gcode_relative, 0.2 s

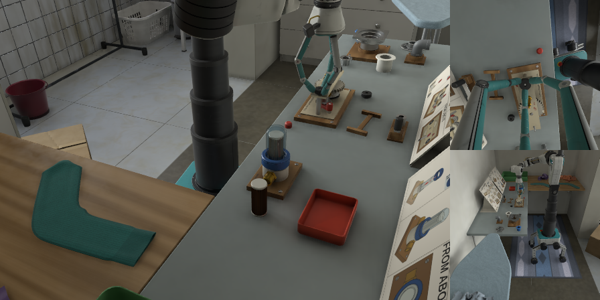R 381 -168 909, 0 0 -100, -70 71 0, 20, tips 0 -16 198, 15 8 198, -14 8 199. Base. Camera 543 -1124 1377, -34 76 -56, 92 38 -5

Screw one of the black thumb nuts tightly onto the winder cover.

G91 G1 X0.0 Y0.0 Z0.0 A0.0 B0.0 C-1.1 S19.7
